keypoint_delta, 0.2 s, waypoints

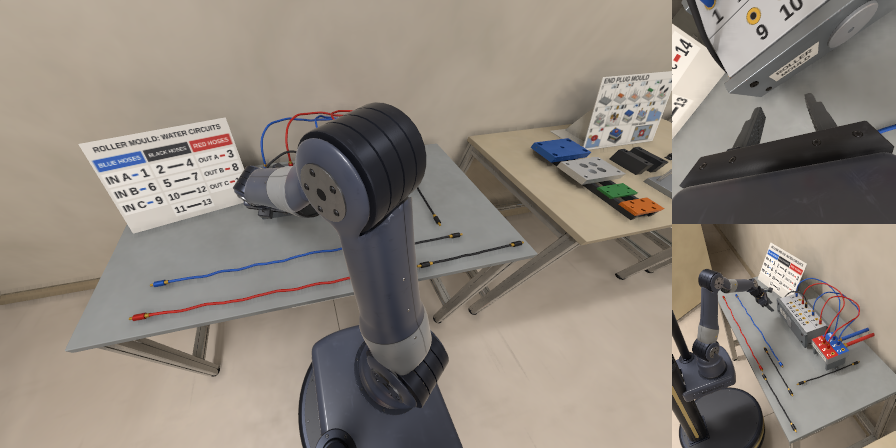R -193 514 484, -8 86 50, 99 12 -5, 59. Base. Head -11 50. Camera 1425, 0 77 64, 100 0 0

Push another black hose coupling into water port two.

R465498511524502512521499489
